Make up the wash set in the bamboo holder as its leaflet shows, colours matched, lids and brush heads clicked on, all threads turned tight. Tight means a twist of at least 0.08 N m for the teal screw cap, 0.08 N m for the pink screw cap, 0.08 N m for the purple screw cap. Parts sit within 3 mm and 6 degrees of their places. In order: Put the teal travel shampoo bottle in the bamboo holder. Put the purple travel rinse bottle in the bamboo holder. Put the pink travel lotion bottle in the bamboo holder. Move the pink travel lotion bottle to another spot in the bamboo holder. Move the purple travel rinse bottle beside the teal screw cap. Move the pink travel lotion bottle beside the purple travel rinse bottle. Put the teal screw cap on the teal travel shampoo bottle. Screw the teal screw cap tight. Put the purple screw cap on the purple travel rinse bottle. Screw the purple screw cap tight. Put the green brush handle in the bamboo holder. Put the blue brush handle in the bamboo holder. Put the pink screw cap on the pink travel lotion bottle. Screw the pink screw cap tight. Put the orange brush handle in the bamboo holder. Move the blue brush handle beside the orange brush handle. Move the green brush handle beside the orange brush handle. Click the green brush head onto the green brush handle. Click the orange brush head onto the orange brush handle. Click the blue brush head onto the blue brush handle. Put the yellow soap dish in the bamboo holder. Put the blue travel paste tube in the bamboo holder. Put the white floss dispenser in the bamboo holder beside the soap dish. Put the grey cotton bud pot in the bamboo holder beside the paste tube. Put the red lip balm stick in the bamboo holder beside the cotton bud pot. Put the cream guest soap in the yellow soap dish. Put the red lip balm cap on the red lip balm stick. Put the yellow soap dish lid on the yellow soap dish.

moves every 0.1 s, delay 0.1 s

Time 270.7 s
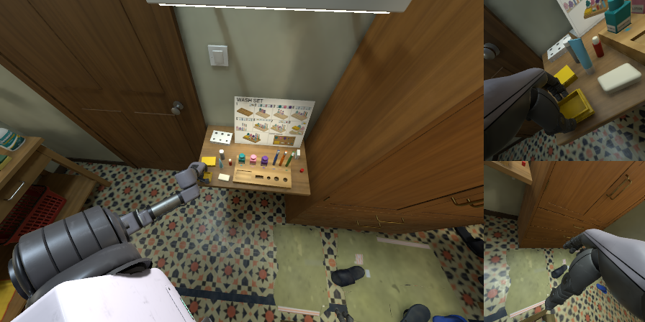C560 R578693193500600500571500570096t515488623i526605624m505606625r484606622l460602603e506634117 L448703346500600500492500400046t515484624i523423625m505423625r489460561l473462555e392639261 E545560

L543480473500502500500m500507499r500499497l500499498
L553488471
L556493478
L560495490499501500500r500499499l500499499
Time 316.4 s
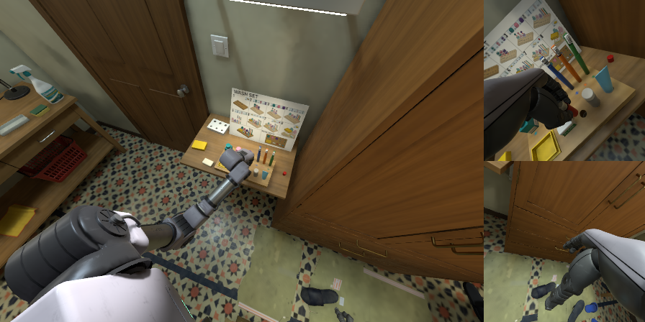C560 R577694194500600500571500570096t515488623i526605624m505606625r484606622l460602603e505635117 L509689351501600501443501418011t515468624i521441625m505442625r488458556l472461551e445654267 E545560

L501514500
L499507500
hold
L500501500
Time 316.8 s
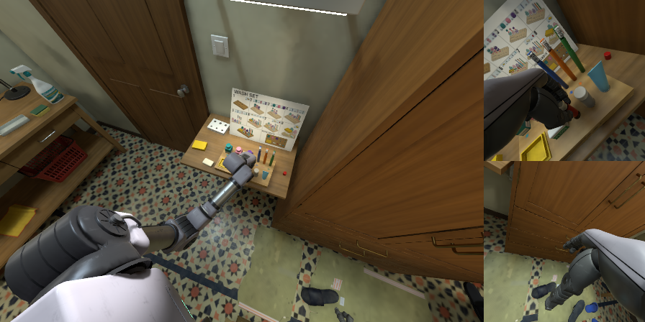C560 R577694194500600500571500570096t515488623i526605624m505606625r484606622l460602603e506635117 L510694351501600501443501418011t515468624i521441625m505442625r488458556l472461551e448654266 E545560

hold
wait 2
L499501500
L499503500500500499500
L499505499
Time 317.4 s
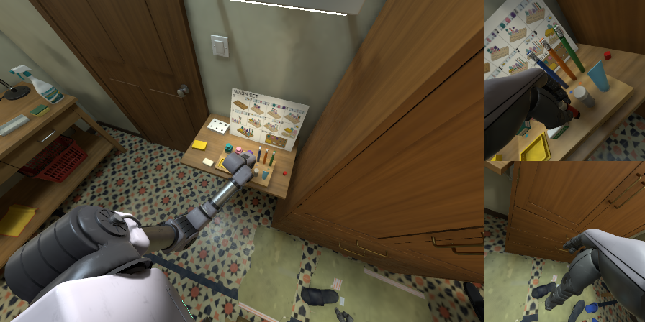C560 R577694194500600500571500570096t515488623i526605624m505606625r484606622l460602603e506635117 L510695351502600501443502418011t515468624i521441625m505442625r488458556l472461551e448654266 E545560

L499506499
L500506500
L500505500
L500505500
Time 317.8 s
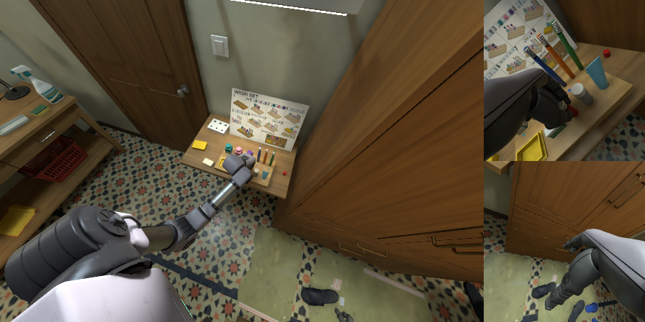C560 R577694194500600500571500570096t515488623i526605624m505606625r484606622l460602603e506635117 L510697351502600501443502418011t515468624i521441625m505442625r488458556l472461551e447655265 E545560

L500506500
L500506500
L500505500
L500505500
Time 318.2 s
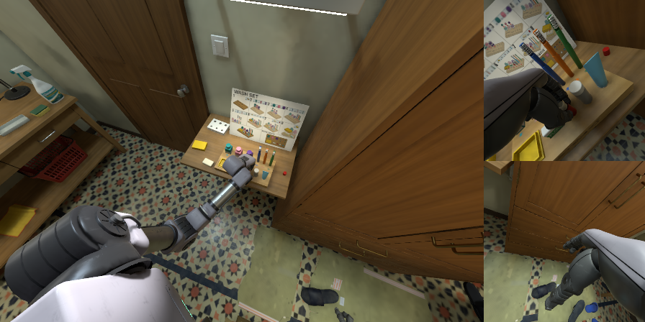C560 R577694194500600500571500570096t515488623i526605624m505606625r484606622l460602603e506635117 L510699350502600501443502418011t515468624i521441625m505442625r488458556l472461551e447655265 E545560

L500506500
L500506500
L500505500
L500504500
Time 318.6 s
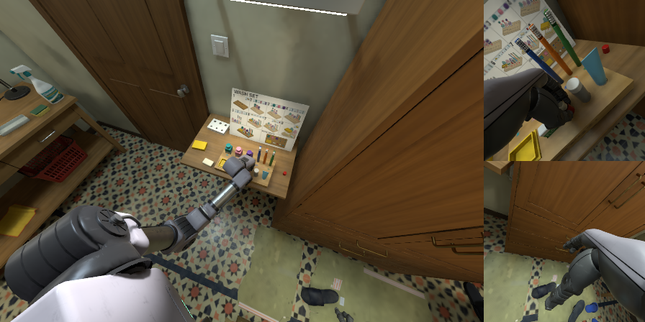C560 R577694194500600500571500570096t515488623i526605624m505606625r484606622l460602603e506635117 L510702350502600501443502418011t515468624i521441625m505442625r488458556l472461551e447655265 E545560

hold
hold
hold
Lt501492498i500504498m500504498
Lt500501500i500501500m500501500
